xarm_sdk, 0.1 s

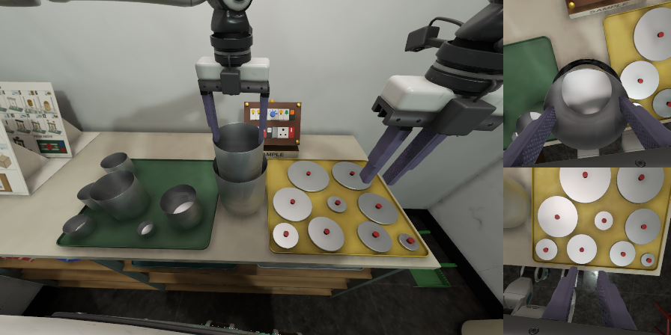R 380 -210 268, 0 0 -100, 0 -100 0, 32. L 490 74 259, 0 0 -100, 1 -100 0, 100. Base. Head 6 46. Camera 150 8 506, 69 7 -72, 10 -100 0
right.set_servo_cartesian([380.5, -209.6, 268.2, -179.8, -0.1, 0.0])
right.set_gripper_position(213)
left.set_servo_cartesian([490.2, 74.4, 258.6, 179.9, -0.1, 0.4])
left.set_gripper_position(667)
base.move(0.0, 0.0, 0.0)
head.move(5.6, 46.0)

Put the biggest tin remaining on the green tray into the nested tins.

right.set_servo_cartesian([380.3, -209.8, 268.2, -179.8, -0.1, 0.0])
left.set_servo_cartesian([490.2, 74.4, 210.6, 179.9, -0.1, 0.4])
left.set_gripper_position(681)
head.move(5.7, 46.0)
